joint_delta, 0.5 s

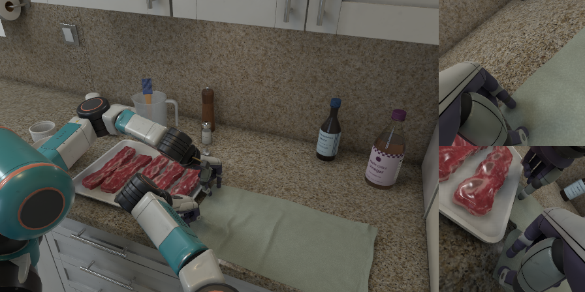R joints 106 22 -81 127 -119 89 -115, 446 70 16, 14 -11 -98, 80 59 5, 1, tips 15 35 122, 15 65 123, 6 36 87, -8 31 78, -19 33 70. L joints 115 53 -95 116 64 -87 99, 580 197 15, 9 -15 -99, -84 -54 1, 12, tips 15 -26 122, 15 -70 123, 6 -36 87, -9 -31 78, -18 -32 70. Torso joints 243. Camera 281 -597 698, 31 79 -53, 93 -37 0

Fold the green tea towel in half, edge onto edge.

R501497500498500500500499t500506501i499500500r500500499l500500500 L500502500507500497504505t500505501i500500500m500500500r500500499l500500501
